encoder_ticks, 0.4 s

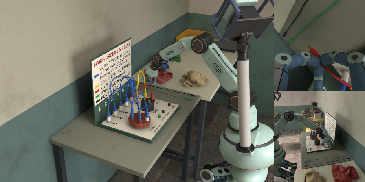R joints 14 31 84 -6 27 -119, 635 -189 106, 44 -20 -88, -26 90 -34, 2, tips 0 -7 129, 10 3 132, -9 2 132. Torso joints 193. Base. Camera -216 1557 1048, 42 -78 -47, -88 -47 0
2212,2401,3002,1977,2354,700,2,0,-7,129,10,3,132,-9,2,132,193,0,0,2048

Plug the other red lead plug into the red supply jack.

2267,2332,3059,2385,2456,579,0,0,1,125,-7,-4,119,8,-5,119,193,0,0,2048
